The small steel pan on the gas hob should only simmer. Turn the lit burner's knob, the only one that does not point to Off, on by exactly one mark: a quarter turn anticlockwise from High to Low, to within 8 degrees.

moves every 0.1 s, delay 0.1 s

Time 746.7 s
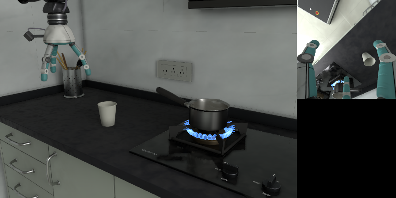C515 R430537468500600500538500593142t500418647i571541647m429541647e415475449

hold
R506500497t500504500i497498500m503498500
R517500493500501500500t500507500i494497500m506497500
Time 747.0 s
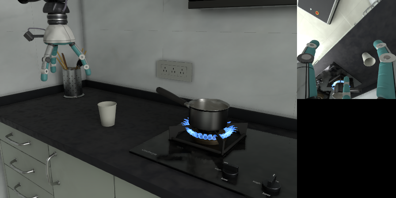C515 R430537468500600500538500593142t500418647i571541647m429541647e415475449

R531500487500502500500t500510500i492495500m508495500
R543500481500503500500t500510500i491495500m509495500
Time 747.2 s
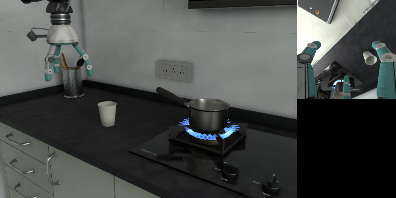C515 R435537466500600500539500592136t500424647i566538647m434538647e417475448

R550500478500504500500t500508500i491495500m509495500
R553500477500504500500t500506500i491495500m509495500
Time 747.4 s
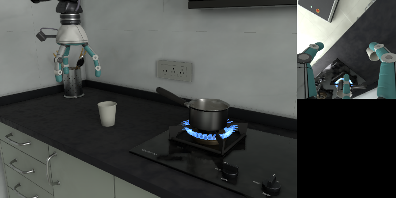C515 R444537462500600500541500591123t500431647i560535647m440535647e425475445

R553500478500503500500t500505500i491495500m509495500
R552500478500503499500t500506500i491495500m509495500
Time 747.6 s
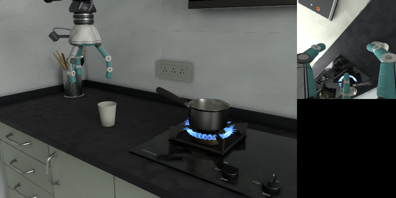C515 R455537457499600500543500590112t500434647i555532647m445532647e434475441

R552500477500503499500t500507500i491495500m509495500
R552500477500504499500t500507500i491495500m509495500
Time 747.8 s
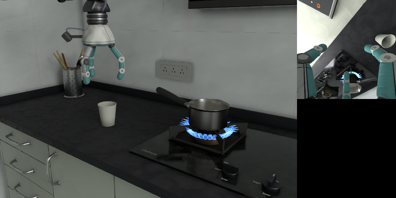C515 R465537452500600500545500589101t500438647i549529647m451529647e444475438

R552500478499504500500t500508500i490494500m510494500
R552500478499503500500t500508500i490494500m510494500
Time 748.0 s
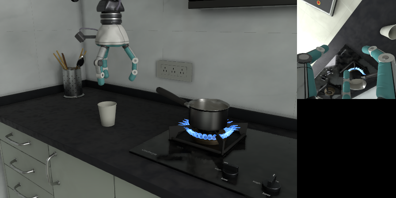C515 R476537448500600501548500588090t500443647i544526647m456526647e454475434

R552500478500503500500t500508500i490494500m510494500
R552500477500504499500t500508500i490494500m510494500
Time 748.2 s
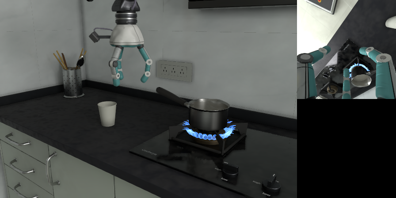C515 R487537443499600500550500587077t500448647i538522647m462522647e464475431

R552500477500504499500t500508500i490494500m510494500
R552500478500503499500t500509499i490494499m510494499
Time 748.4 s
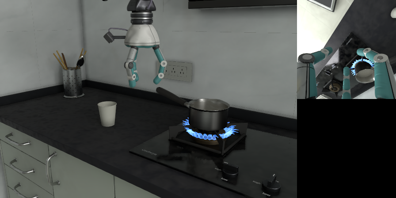C515 R498537438500600500552500585065t500453647i532519647m468519647e474475427

R552500478500503500500t500510500i495497500m505497500
R552500478500504500500t500511500i496498500m504498500
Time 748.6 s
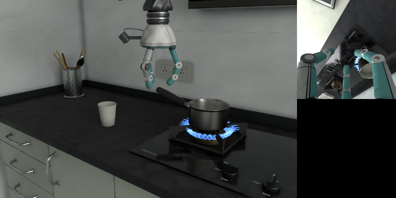C515 R508537433500600500554500584052t500459647i526515647m474515647e484475423

R552500478500504500500t500511500
R552500477499503499500t500503499i495497498m505497498
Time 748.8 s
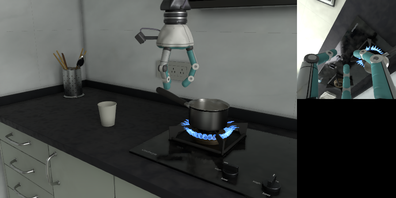C515 R519537429500600501556500583045t500466647i525514647m475514647e494475420

R552500477499503499500t500509497i486492494m514492494
R552500478500504500500t500503500i500499500m500499500
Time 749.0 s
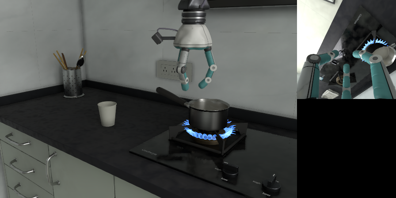C515 R530537424500600500558500582038t500469646i522513646m478513646e504475416

R547500480500504500500t500503500i499499500m501499500
R541500482t500507498i494497498m506497498
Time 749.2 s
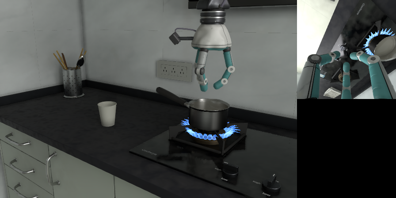C515 R541537419500600500560500580030t500473646i518510645m482510645e515475412

R531500487500502499500t500500501i504503502m496503502
R523500490i506504502m494504502
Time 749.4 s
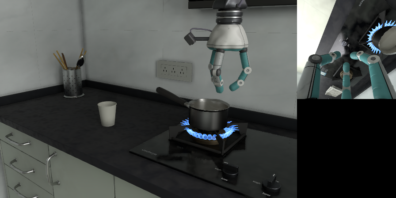C515 R548537415500600500561500579024t500476645i516509644m484509644e523475409

R514500494500501500500
hold
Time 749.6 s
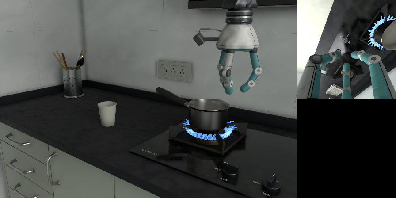C515 R553537414500600500562500578034t500474646i521512646m479512646e528475407

hold
hold
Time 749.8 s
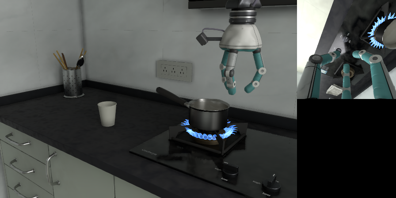C515 R553537413500600500563500578038t500473647i523513646m477513646e530475407

hold
R500502500
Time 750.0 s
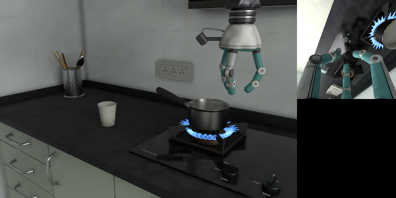C515 R553537413500600500563500578038t500473647i523514646m477514647e530475407

R500506500e500506500
R500512500e500513500
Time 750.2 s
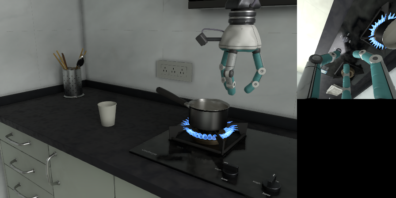C515 R553537413500600500563500578038t500473647i523514646m477514647e530475407

R500519500e500518500
R500525500e500522500
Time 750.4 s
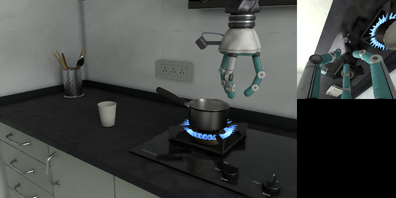C515 R553540413500600500563500578038t500473647i523514646m477514647e530477407

R500530500e500524500
R500529500e500523500
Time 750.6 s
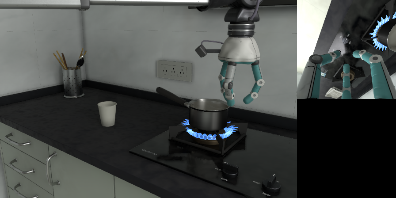C515 R553545413500600500563500578038t500473647i523514646m477514647e530482407

R500530499e500523500
R500530499e500523500
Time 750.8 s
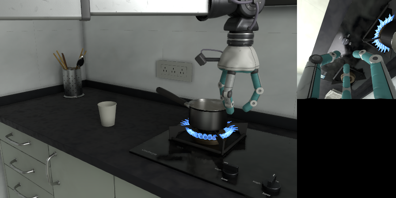C515 R553550413500600500563500578038t500473647i523514646m477514647e530487407

R500530500e500523500
R500530500e500523500
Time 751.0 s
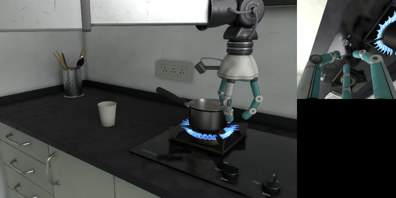C515 R553555413500600500563500578038t500473647i523514646m477514647e530492407

R500529500e500523500
R500530500e499523500
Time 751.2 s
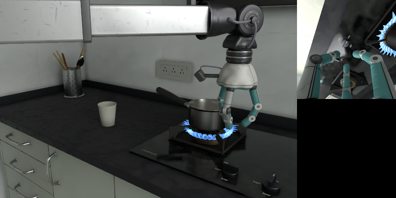C515 R553560413500600500563500578038t500473647i523514646m477514647e530497407

R500529500e499523500
R500529500e499523500
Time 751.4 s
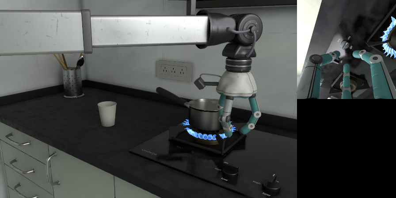C515 R553565413500600500563500578038t500473647i523514646m477514647e530502407

R500529500e499523500
R500528500e499523500
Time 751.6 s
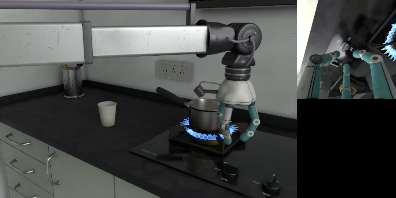C515 R553570413500600500563500578038t500473647i523514646m477514647e530507407

R500524500e499523500
R500518500e499518500
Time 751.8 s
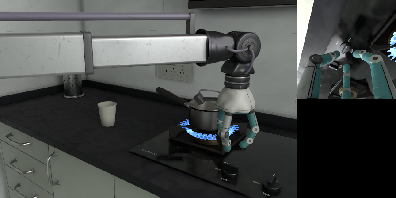C515 R553575413500600500563500578038t500473647i523514646m477514647e530512407

R500509500e499509500
hold
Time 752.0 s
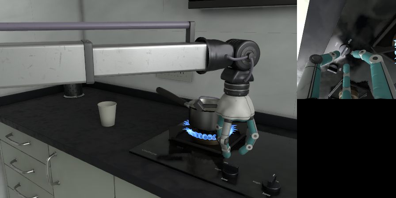C515 R553579413500600500563500578038t500473647i523514646m477514647e530517407

hold
R500500500
R500506499e499506500
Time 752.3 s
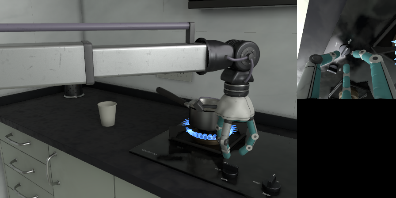C515 R553579413500600500563500578038t500473647i523514646m477514647e530517407

R499515499e499515500
R500522500e499521500
